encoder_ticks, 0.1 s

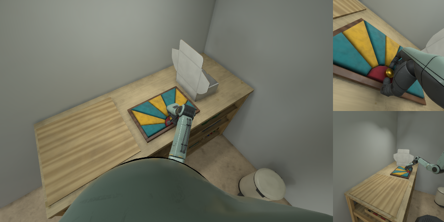R joints 30 12 91 23 -74 -40, 598 -195 37, 0 -1 -100, 99 15 0, 22, tips 22 27 129, 22 85 131, 8 52 89, -14 49 79. Torso joints 763. Base. Camera 100 -19 872, 56 -15 -82, -27 -96 0
2391,2184,3083,2309,1211,1595,22,22,27,129,22,85,131,8,52,89,-14,49,79,763,0,0,2048

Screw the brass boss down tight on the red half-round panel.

2419,2242,3001,2406,1123,1385,22,22,28,129,22,85,131,8,52,89,-13,49,79,763,0,0,2048
